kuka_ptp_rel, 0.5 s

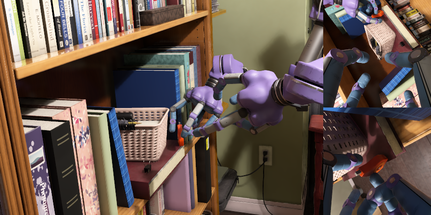R joints 16 11 102 37 -94 -103, 710 -323 927, 64 -2 -77, -52 73 -45, 26, tips 0 -52 179, -26 0 114, 0 -7 165, -70 0 179. L joints 82 0 1 101 -103 -44, 813 5 1117, 3 -93 -37, -35 34 -87, 50, tips 0 35 179, 35 0 179, 0 -35 179, -110 0 179. Camera 1475 764 1426, -50 -82 -28, -84 54 -7

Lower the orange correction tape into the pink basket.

R: GRIP(17.0)
R: SET_thumb({thumb_x 0.0, thumb_y 4.5, thumb_z 2.1})
R: SET_middle({middle_x 0.0, middle_y -2.3, middle_z -2.4})
L: GRIP(49.8)
